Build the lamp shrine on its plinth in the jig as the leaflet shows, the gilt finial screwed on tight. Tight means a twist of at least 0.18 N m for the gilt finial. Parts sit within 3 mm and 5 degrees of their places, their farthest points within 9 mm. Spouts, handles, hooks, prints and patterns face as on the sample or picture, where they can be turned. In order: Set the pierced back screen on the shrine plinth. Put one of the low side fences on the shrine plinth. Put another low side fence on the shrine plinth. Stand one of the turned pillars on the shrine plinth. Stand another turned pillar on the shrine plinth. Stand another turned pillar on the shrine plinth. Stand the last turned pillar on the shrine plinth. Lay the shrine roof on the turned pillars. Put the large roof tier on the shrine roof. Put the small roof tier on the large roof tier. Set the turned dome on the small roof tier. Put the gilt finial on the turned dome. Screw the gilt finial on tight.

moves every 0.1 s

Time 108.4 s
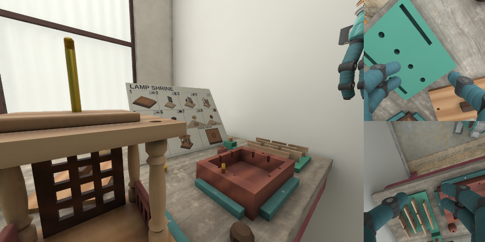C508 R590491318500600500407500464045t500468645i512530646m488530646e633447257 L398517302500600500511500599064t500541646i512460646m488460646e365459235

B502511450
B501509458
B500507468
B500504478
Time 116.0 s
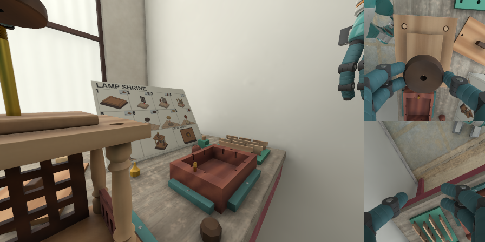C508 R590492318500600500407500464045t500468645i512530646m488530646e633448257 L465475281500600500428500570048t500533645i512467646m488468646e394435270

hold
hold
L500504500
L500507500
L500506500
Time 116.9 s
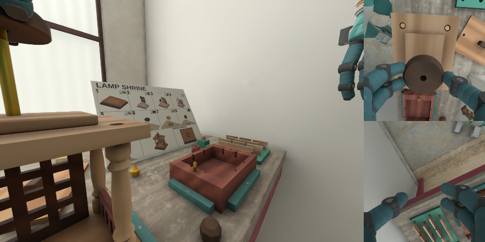C508 R590492318500600500407500464045t500468645i512530646m488530646e633448257 L465479281500600500428500570048t500533645i512467646m488468646e393437271

hold
hold
hold
L500512500
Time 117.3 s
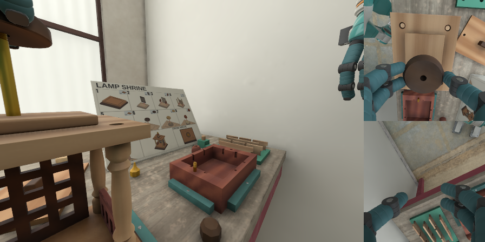C508 R590492318500600500407500464045t500468645i512530646m488530646e633448257 L465480281500600500428500570048t500533645i512467646m488468646e393437271

L500525500
L500531500
L500530500
L500523500
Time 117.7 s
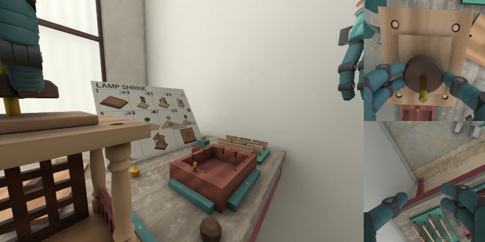C508 R590492318500600500407500464045t500468645i512530646m488530646e633448257 L465493281500600500429500570048t500533645i512467646m488468646e392443272

L500515500
L501507500
hold
L500501500
hold
L500500500
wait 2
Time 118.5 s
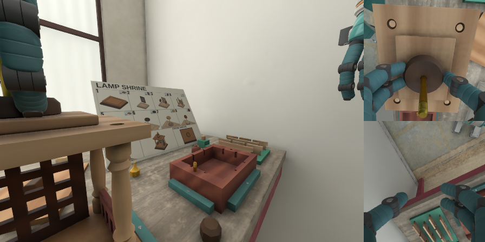C508 R590492318500600500407500464045t500468645i512530646m488530646e633448257 L465496281500600500429500570048t500533645i512467646m488468646e391445273

hold
Lt500486497i500512498m500511498
L500501500500499500500t500494499i500505499m500505499
L500500500t500501500i500499500m500499500
Lt500502500i500498500m500498500
Lt500502500i500497500m500497500
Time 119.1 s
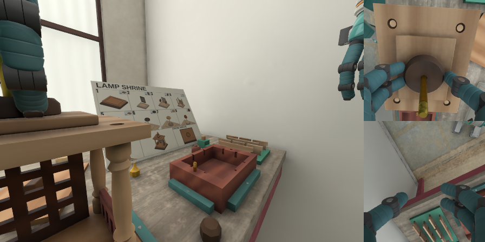C508 R590492318500600500407500464045t500468645i512530646m488530646e632448257 L465496281500600500428500569052t500536645i512466646m488466646e391445273

L500498501t500503500i500496500m500496500
L499488501t500506500i500493500m500493500
L498476501
L493465506
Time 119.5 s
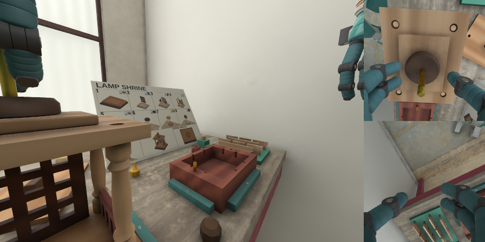C508 R590492318500600500407500464045t500468645i512530646m488530646e632448257 L464488282500600500428500569064t500541645i512460646m488460646e391442272

L487461512
L480464519
L474472524i500500501m500499501e491490485
L471491528e488494484
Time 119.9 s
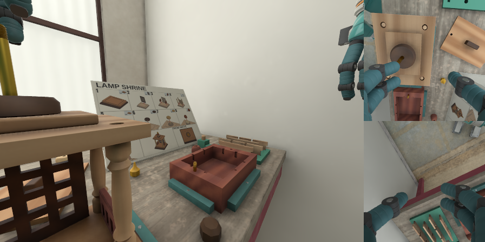C508 R590491318500600500407500464045t500468645i512530646m488530646e633448257 L455474291500600499428501569066t500542645i512458646m488459646e388437267

L470511529e487507489
L472526527e486515492
L475535523
L477537518
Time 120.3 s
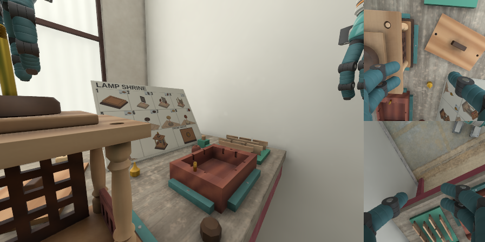C508 R590491318500600500407500464045t500468645i512530646m488530646e633448257 L443486302500600499428501569066t500542645i512459647m488458647e382442262

L479540515
L481538513
L484533511
L488524508
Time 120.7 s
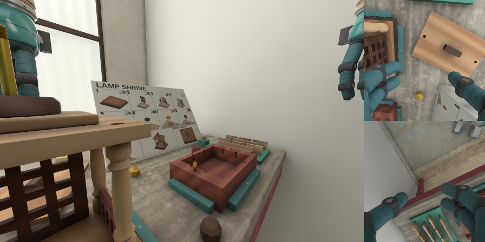C508 R590491318500600500407500464045t500468645i512530646m488530646e633448257 L435502307500600499428501569066t500542645i512459647m488458647e378450260

L493516505
L497508502
hold
hold
hold
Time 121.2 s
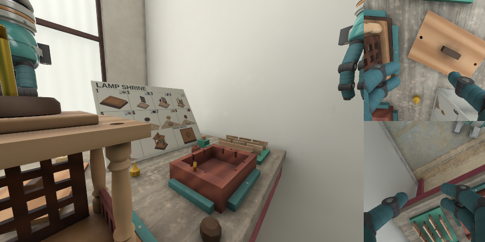C508 R590491318500600500407500464045t500468645i512530646m488530646e633448257 L433505308500600500428500569066t500542645i512459647m488458647e377452260

B502498500
B508491499
B516483499
B522477499
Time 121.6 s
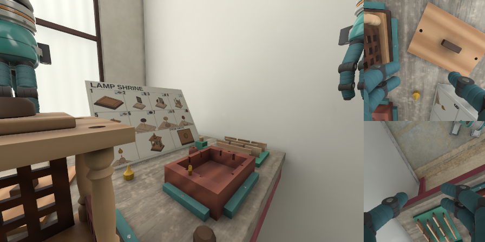C508 R590491317501600500407501464045t500468645i512530646m488530646e632448256 L433505308500600500428500569066t500542645i512459647m488458647e376452259

B522476499
B518481499
B510490499
hold
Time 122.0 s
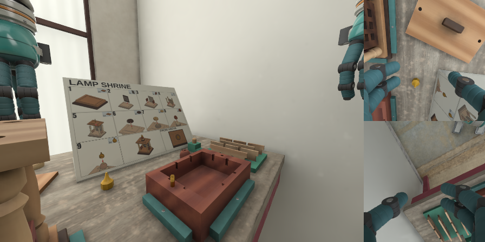C508 R590492318500600500407500464045t500468645i512530646m488530646e632448257 L434505308500600499428500569066t500542645i512459647m488458647e377452259

hold
hold
hold
hold
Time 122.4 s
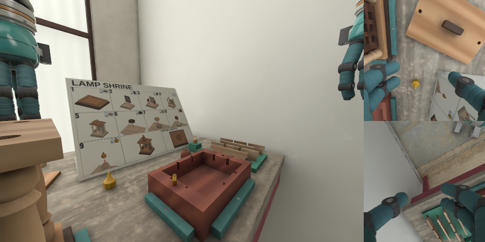C508 R590491318500600500407500464045t500468645i512530646m488530646e632448257 L434505308500600500428500569066t500542645i512459647m488458647e377452260

hold
hold
L489505508t500495500i500505500m500505500
L478510518
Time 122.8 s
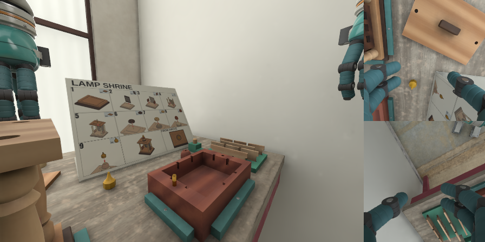C508 R590491318500600500407500464045t500468645i512530646m488530646e632448257 L430506310500600500428500569061t500539645i512461647m488461647e377452259

L469515526i500505500m500505500
L463517530t500497500i500502500m500502500
L460519532t500492499i500506499m500506499
L459519532t500497500i500502500m500502500
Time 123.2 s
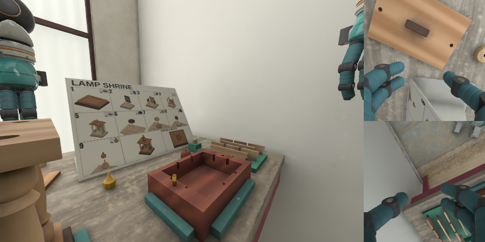C508 R590491318500600500407500464045t500468645i512530646m488530646e633448257 L414514324500600499428501569050t500533645i512466646m488466646e376457260

L460519532t500502500i500500499
L460519532i500498500m500499500
L462520533m500499500
L464521534
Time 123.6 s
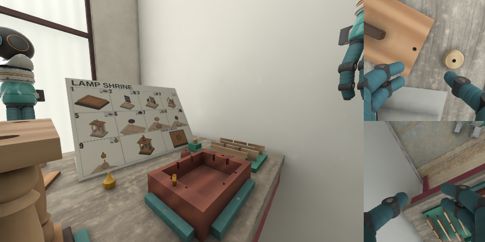C508 R590491318500600500407500464045t500468645i512530646m488530646e633448257 L397523338500600499428501569054t500536645i512465646m488465647e379462265

L468523532
L474525528
L484523518
L494519508
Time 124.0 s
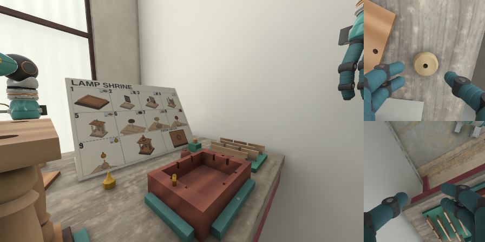C508 R590491318500600500407500464045t500468645i512530646m488530646e632448257 L387533348500600499428501569054t500536645i512465646m488465647e387469273

L498511502
hold
hold
hold
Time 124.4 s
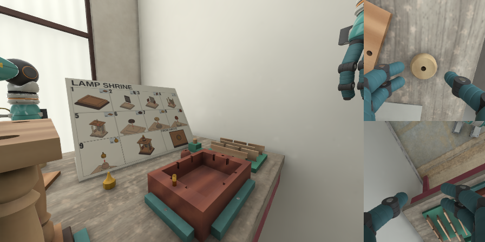C508 R590491318500600500407500464045t500468645i512530646m488530646e633448257 L387535348500600499428500569054t500536645i512465646m488465647e387470274

L501509501500501501500
L501518501
L501519500
L500514500
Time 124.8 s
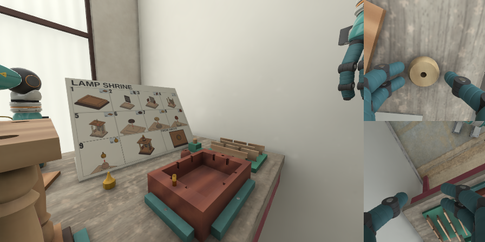C508 R590491318500600500407500464045t500468645i512530646m488530646e633448257 L387541348499600499429500570054t500536645i512465646m488465647e388473274

L500508500
hold
hold
Lt500496500i500504500m500504500
Li500505500m500505500
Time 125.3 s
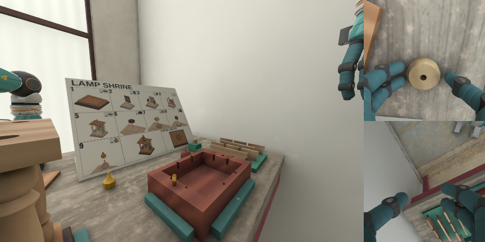C508 R590491318500600500407500464045t500468645i512530646m488530646e633448257 L387543348499600499429500570053t500536645i512465646m488466647e388474274

Lt500495500i500505500m500505500
Lt500496500i500505500m500505500
Lt500496500i500505500m500505500
Lt500496500i500505500m500505500
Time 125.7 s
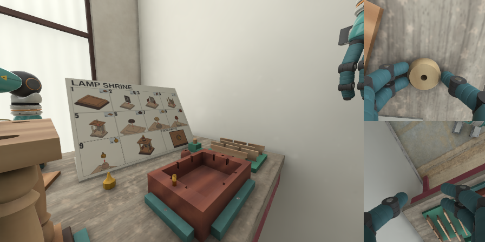C508 R590491318500600500407500464045t500468645i512530646m488530646e632448257 L387543348499600499429500570042t500531645i512471647m488471647e388474274

Lt500499500i500501500m500505500
Lm500501500
Lt500493499i500505499m500505499
Lt500487497i500510498m500509498
Lt500483495i500513496m500513496
L500498500
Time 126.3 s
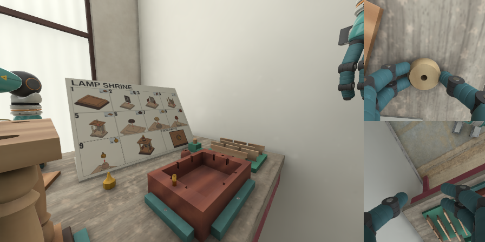C508 R590491318500600500407500464045t500468645i512530646m488530646e632448257 L387542348499600499429500570037t500528645i512474646m488474646e388474274

L501493500t500483495i500514496m500513496
L501483500i500513497
L502472498
L509464490
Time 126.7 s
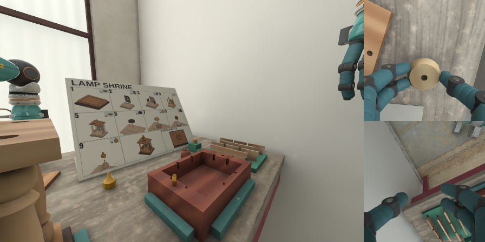C508 R590491318500600500407500464045t500468645i512530646m488530646e632448257 L388533347499600499429500570037t500528645i512474646m488474646e387470274

L518461481
L525463475e483477479
L530469471e485479480
L535475470
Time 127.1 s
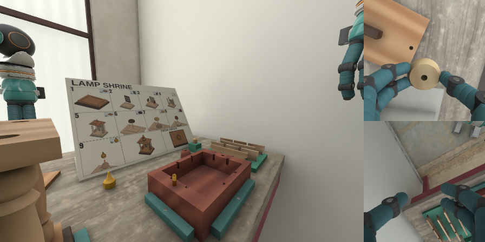C508 R590491318500600500407500464045t500468645i512530646m488530646e632448258 L400518336498600500429499570037t500528645i512474646m488474646e380461265

L538478471
L542481474499501499500
L544483476
L545485477
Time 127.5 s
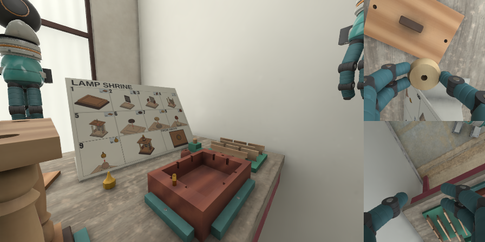C508 R590491318500600500407500464045t500468645i512530646m488530646e632448257 L418510324499600500429499571037t500528645i512474646m488474646e378456262

L545485479
L543486481
L539488483
L529491488
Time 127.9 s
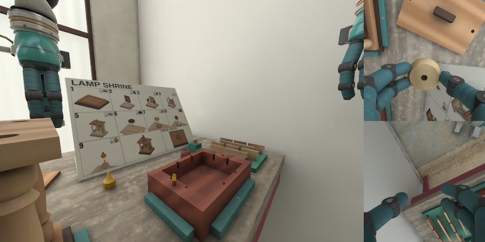C508 R590491318500600500407500464045t500468645i512530646m488530646e632448257 L436504316499600500429499571037t500528645i512474646m488474646e381454266

L519494492e507493506
L509497496
L503499499
hold
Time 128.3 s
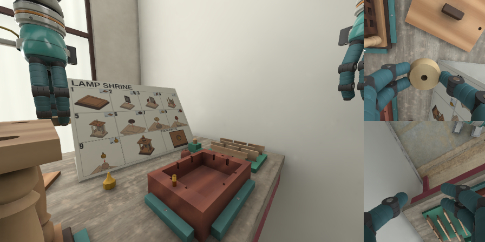C508 R590492318500600500407500464045t500468645i512530646m488530646e633448257 L440503315499600499429500571037t500528645i512474646m488474646e383452267

hold
B500500501
B497502508
B493506522
B489510538
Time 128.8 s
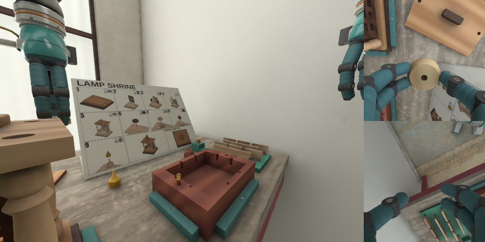C508 R590492318500600500407500464045t500468645i512530646m488530646e632448257 L440503315499600499429500571037t500528645i512474646m488474646e383452267

B485514551
B482516561
B480517567
B480517569
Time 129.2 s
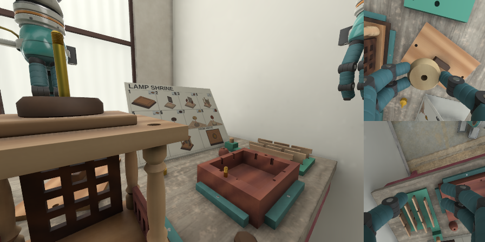C508 R590492318500600500407500464045t500468645i512530646m488530646e633448257 L440503315499600499429500571037t500528645i512474646m488474646e383452267

B480517568
B482516562
B484513552
B488510540
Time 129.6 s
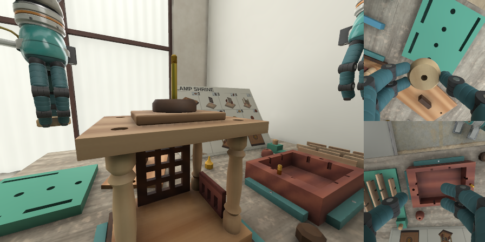C508 R590491317501600500407501464045t500468645i512530646m488530646e633448258 L440503315500600499429500571037t500528645i512474646m488474646e384452267

B493506526
B498503511
hold
hold
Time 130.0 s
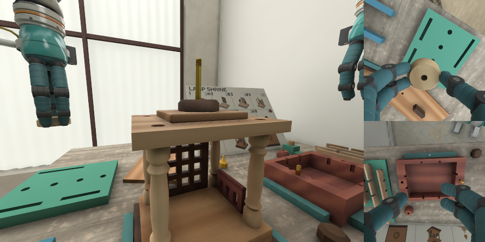C508 R590492318500600500407500464045t500468645i512530646m488530646e633448257 L440503315499600499429500571037t500528645i512474646m488474646e383452267

hold
hold
hold
hold
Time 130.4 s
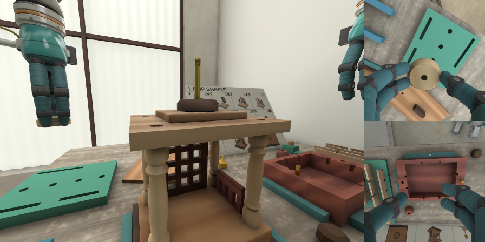C508 R590492318500600500407500464045t500468645i512530646m488530646e633448257 L440503315499600499429500571037t500528645i512474646m488474646e383452267

hold
hold
L508490498
L518481496
L530476493
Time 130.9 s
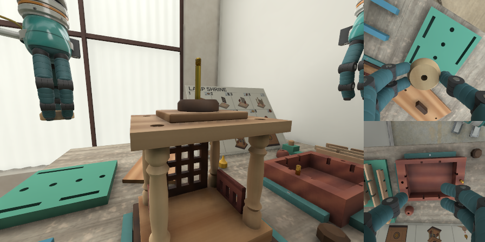C508 R590492318500600500407500464045t500468645i512530646m488530646e633448257 L443499314499600499429500571037t500528645i512474646m488474646e385450269

L539475491500501500500
L544476490
L545478489500501500500
L546478489
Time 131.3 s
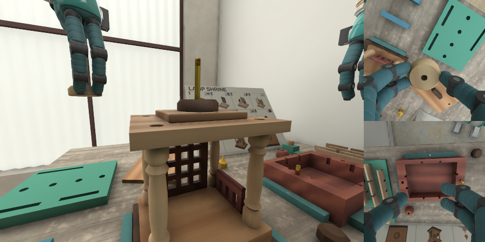C508 R590492318500600500407500464045t500468645i512530646m488530646e633448257 L459490310499600500430500571037t500528645i512474646m488474646e397445277

L546479490500501500500
L546480490
L546480489
L547481489500501500500
